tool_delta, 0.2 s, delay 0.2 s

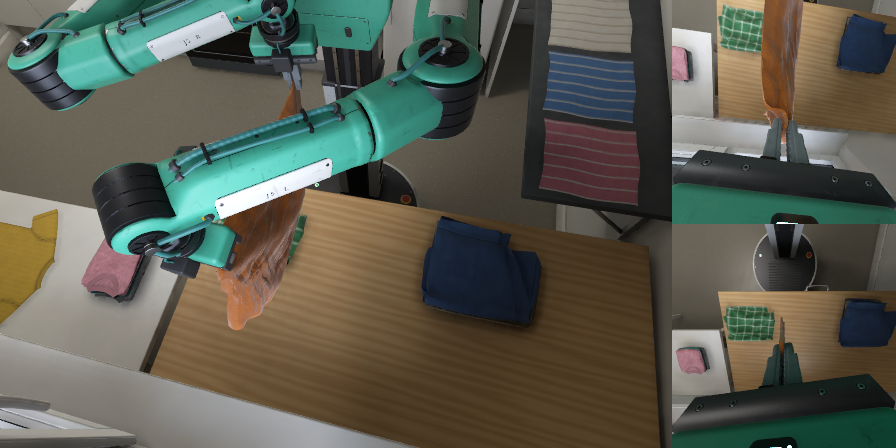R -140 625 614, 1 100 6, 100 0 -7, 3. L -222 565 227, 5 99 13, 96 -1 -30, 8. Base. Camera 1984, -9 90 43, 100 9 0

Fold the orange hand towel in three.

R516500455498508517497 L491487501501502494501 B500500500
